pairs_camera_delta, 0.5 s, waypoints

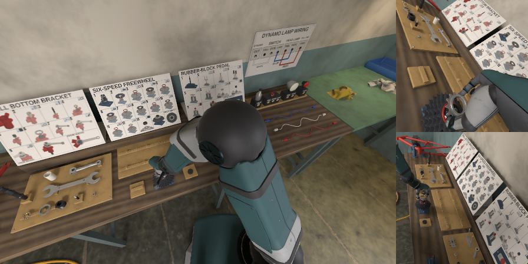R -184 190 742, -2 63 77, -74 -53 41, 35, tips 15 12 124, 15 78 125, 6 45 63. Base. Camera 796, 0 -64 -77

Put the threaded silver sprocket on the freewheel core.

position x=+6 y=+0 z=+4 rotation rx=+0.0 ry=+0.2 rz=+0.4 grip=-15 thumb thumb_x=+1 thumb_y=+9 thumb_z=+0 index index_x=+1 index_y=-10 index_z=-1 middle middle_x=+0 middle_y=+0 middle_z=+0 | base forward=+0 left=+0 turn_left=+0.0
